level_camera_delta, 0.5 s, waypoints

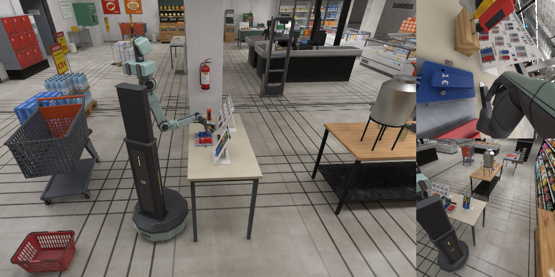R 28 1208 2064, 26 94 -23, 67 0 74, 9, tips 23 36 129, 24 77 131, 8 53 90, -13 49 79. Base. Camera 2133, 0 52 85, 100 0 0

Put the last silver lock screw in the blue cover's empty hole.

R552513478489445479500t500500500i500500500m500500499r500500499 B500500500
